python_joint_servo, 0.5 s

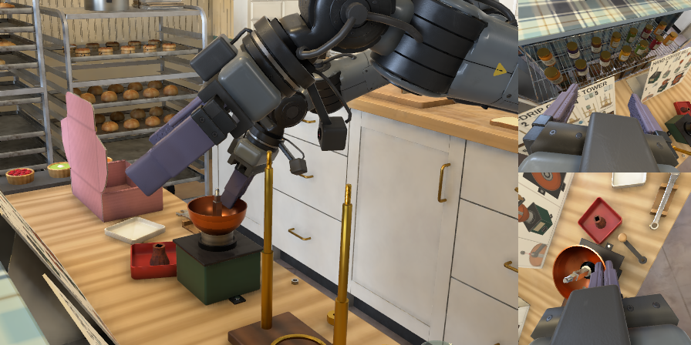R joints -34 13 12 106 -14 -46 50, 310 -390 155, 45 -12 -89, -55 -82 -17, 6. L joints -20 -4 -8 132 1 -63 -9, 453 159 404, 75 -16 -64, -21 -98 0, 94. Torso joints 694. Base. Camera 469 706 564, -18 -93 -31, -98 19 1
right.servo_j([-0.595, 0.228, 0.207, 1.858, -0.249, -0.799, 0.879])
right.gripper.move(0.006)
left.servo_j([-0.350, -0.072, -0.148, 2.305, 0.013, -1.102, -0.165])
left.gripper.move(0.094)
torso.move(0.694)
base.move(0.000, 0.000, 0.000)

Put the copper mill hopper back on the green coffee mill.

right.servo_j([-0.594, 0.227, 0.209, 1.854, -0.254, -0.795, 0.881])
right.gripper.move(0.026)
